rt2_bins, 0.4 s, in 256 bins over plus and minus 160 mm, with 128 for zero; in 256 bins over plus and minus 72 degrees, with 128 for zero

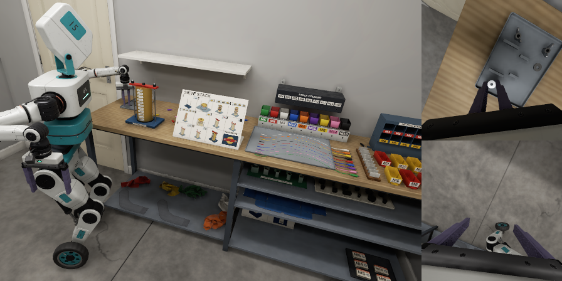R 131 -521 37, 0 0 -100, -99 13 0, 128. L 266 523 31, 0 0 -100, 98 20 0, 23. Base. Camera 623 -1436 750, 14 88 -46, 99 -12 7

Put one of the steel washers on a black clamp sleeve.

0 128 128 128 128 128 128 0 130 96 144 128 128 140 230 128 128 128
